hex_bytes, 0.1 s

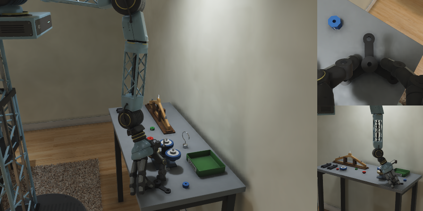R -2 713 939, 39 83 -39, -69 -2 -73, 39, tips 0 -33 176, 30 107 170, 0 30 178, -30 107 170. Camera 743, 0 38 93, 100 -1 0

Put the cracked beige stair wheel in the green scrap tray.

85D7F975186181176B9BA8007DD8018008207E48008258018008267E3
